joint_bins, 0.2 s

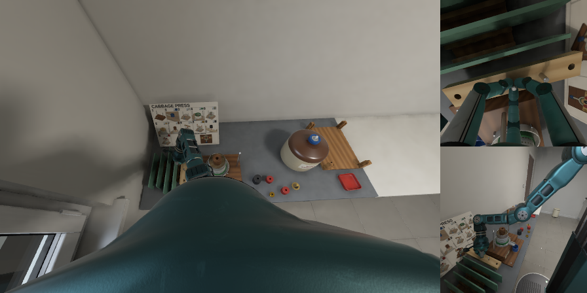R joints -14 29 52 34 -95 60, 495 169 80, 10 2 -99, 66 -75 6, 4, tips 0 -10 152, 9 5 153, -10 6 152. Torso joints 835. Base. Camera 97 -7 913, 49 -6 -87, -11 -99 0

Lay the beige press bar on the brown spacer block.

135 123 156 133 118 155 0 128 128 128 128 128 128 128 128 128 128 128 128 128
